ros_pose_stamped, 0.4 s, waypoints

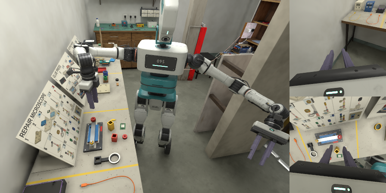R 468 -332 1045, 0 0 -100, -100 -4 0, 42. L 617 492 988, 69 -40 -60, -50 -87 0, 35. Base. Camera 1060 23 1596, -79 -10 -60, -16 99 5
right_pose: {position: {x: 0.4679, y: -0.3319, z: 1.0450}, orientation: {x: -0.719, y: 0.695, z: 0.002, w: 0.000}}
right_gripper: {position: 0.0421}
left_pose: {position: {x: 0.6165, y: 0.4918, z: 0.9885}, orientation: {x: 0.863, y: -0.232, z: 0.433, w: 0.115}}
left_gripper: {position: 0.0346}
base: {forward: 0.0000, left: 0.0000, turn_left: 0.000}

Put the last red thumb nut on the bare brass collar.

right_pose: {position: {x: 0.4798, y: -0.2801, z: 1.1041}, orientation: {x: -0.930, y: 0.366, z: 0.003, w: 0.000}}
left_pose: {position: {x: 0.6165, y: 0.4919, z: 0.9888}, orientation: {x: 0.863, y: -0.232, z: 0.433, w: 0.116}}
base: {forward: -0.0001, left: 0.0000, turn_left: 0.000}
